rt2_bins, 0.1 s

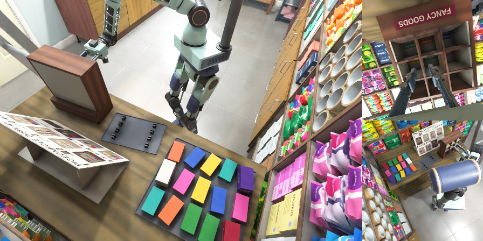R 648 -89 1032, 79 61 -4, -61 79 -3, 39. Base. Camera 640 775 1656, -35 -46 -82, -85 52 7

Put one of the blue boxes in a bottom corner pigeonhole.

0 123 126 130 115 133 130 130 128 128 128
